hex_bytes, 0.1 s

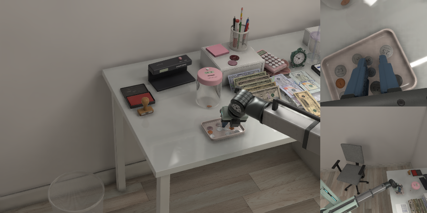R 279 1326 1606, -11 86 49, 99 7 11, 22. Camera 1353, 1 61 79, 100 -1 0

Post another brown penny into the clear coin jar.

7FD809808800800800C45
